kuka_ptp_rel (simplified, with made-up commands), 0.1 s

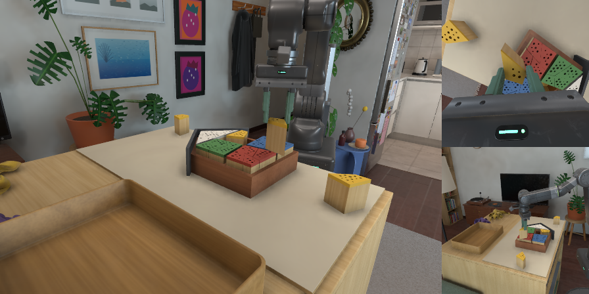R joints -3 31 70 0 79 -14, 589 -36 198, 1 0 -100, 29 -96 0, 39. Torso joints 433. Base. Camera 1226 74 354, -87 -34 -35, -37 93 2

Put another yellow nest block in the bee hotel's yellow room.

PTP_REL {A1 1.62, A2 -0.94, A3 1.50, A4 -0.43, A5 -0.32, A6 -9.54}
GRIP(29.5)
